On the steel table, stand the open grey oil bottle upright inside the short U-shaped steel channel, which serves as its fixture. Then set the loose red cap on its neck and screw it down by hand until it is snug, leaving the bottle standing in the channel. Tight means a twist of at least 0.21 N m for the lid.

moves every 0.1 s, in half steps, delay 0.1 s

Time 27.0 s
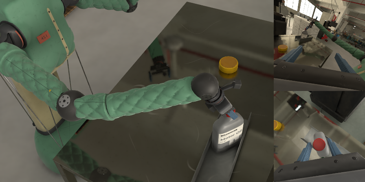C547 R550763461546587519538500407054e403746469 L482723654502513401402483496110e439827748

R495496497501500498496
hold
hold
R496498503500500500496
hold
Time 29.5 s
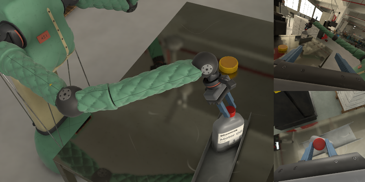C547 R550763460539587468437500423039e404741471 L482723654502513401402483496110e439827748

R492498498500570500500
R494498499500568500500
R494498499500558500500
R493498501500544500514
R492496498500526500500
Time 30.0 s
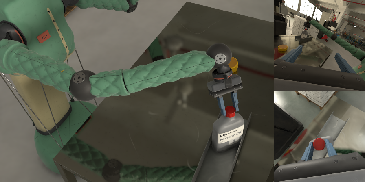C547 R550763459514587452404500472039e416736486 L482723654502513401402483496110e439827748

R494496499
hold
L496496500
R497498501500482500500
R497498501500458500500
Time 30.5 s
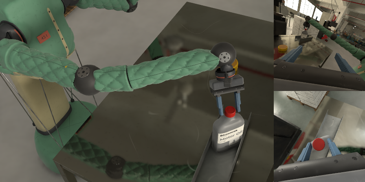C547 R549763459508587451401500483053e419735490 L482723654502513401402483496110e439827748

R496498498501432498500
R498496499501414498500
R498496499501404498500
R500498504500402500500
R500496504500402500500
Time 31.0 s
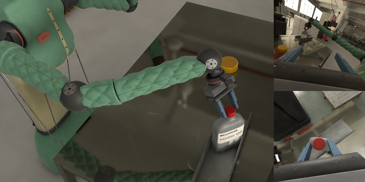C547 R550763460535587464429500429053e406740472 L482723654502513401402483496110e439827748

R502496505501400498500 L499498502
R500496504503406499500
R496498503503408499500
R496496503501420498500
R496498503501438498496
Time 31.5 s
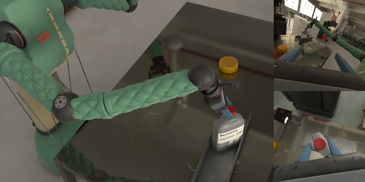C547 R550763461549587503507500400053e400745466 L482723654502513401402483496110e439827748

R496496503500460500500
R495496502500482500500
R496496500500496500496
hold
R496496500500500500496
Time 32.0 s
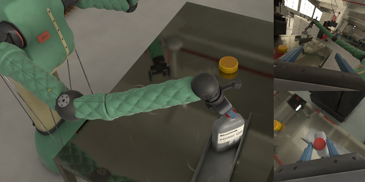C547 R550763461546587518537500407045e402745469 L482723654502513401402483496110e439827748

hold
R496498500500500500496
hold
hold
hold
R497498501500510500496
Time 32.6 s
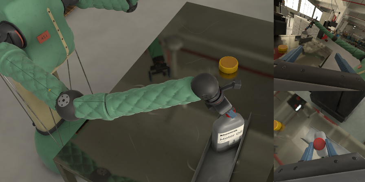C547 R550763461546587518537500407039e402745469 L482723654502513401402483496110e439827748

R498498499500528500500e507510508
R496498498500546500500
R496498498500560500500
R496498498500568500500
R496498498500570500500
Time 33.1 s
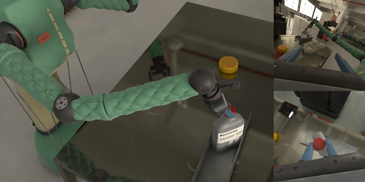C547 R550763461550587504508500400039e400746466 L482723654502513401402483496110e440827749

R496498498500570500500
R496498498500570500500
R496498498500570500500
R496498495500570500500
R495498497500572500500
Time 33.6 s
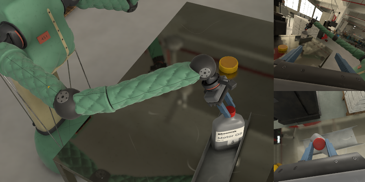C547 R550763460543587474448500415039e402742469 L482723654502513401402483496110e440827749

R494498494498574499500
R495498497497570501500
R494498494499574502500
R495498497499564502500
R492498498499552502500
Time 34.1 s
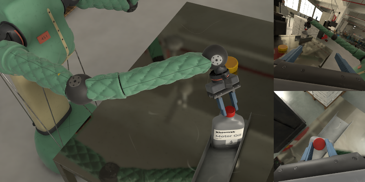C547 R550763460519587454408500461039e413737482 L482723654502513401402483496110e440827749

R492498498500536500500
hold
hold
hold
R494496499500504500521
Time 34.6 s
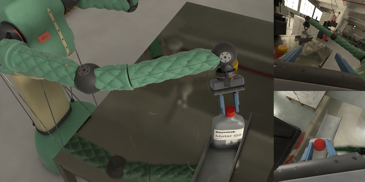C547 R549763459507587451401500485039e419735491 L482723654502513401402483496110e440827749

hold
R496490500
R495466502
R494440503
R484418505
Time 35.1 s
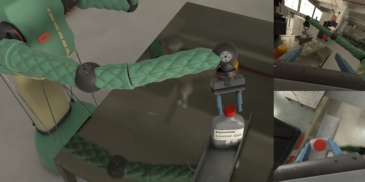C547 R549761459507587451401500486060e420733492 L482723654502513401402483496110e440827749

R471412512
R447422519e478484473
R429446526
R427464522
R444478520 L496498498
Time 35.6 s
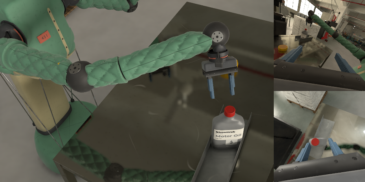C547 R540742463507586450401500487060e413726483 L482723654502513401402483496110e440827748

R467488514
hold
R497498501
R496498498500500500500
hold
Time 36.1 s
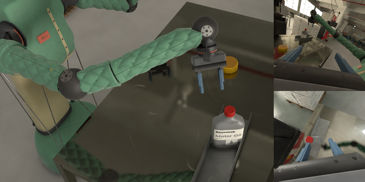C547 R533739466507587450401500487060e408726477 L482723654502513401402483496110e439827748

hold
hold
hold
R497498501
hold
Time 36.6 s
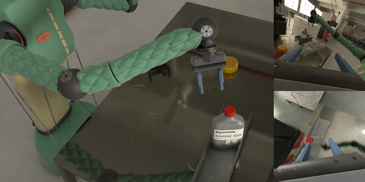C547 R533739466507587450401500487060e408726477 L482723654501513401402483496110e439827748

hold
hold
hold
hold
hold
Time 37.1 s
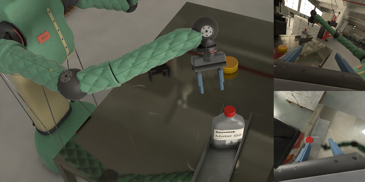C547 R533739466507587450401500486060e408726477 L482723654502513401402483496110e439827748

hold
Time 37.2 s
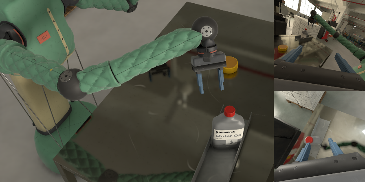C547 R533739466507587450401500486060e408726477 L482723654502513401402483496110e439827748

R496496500
done
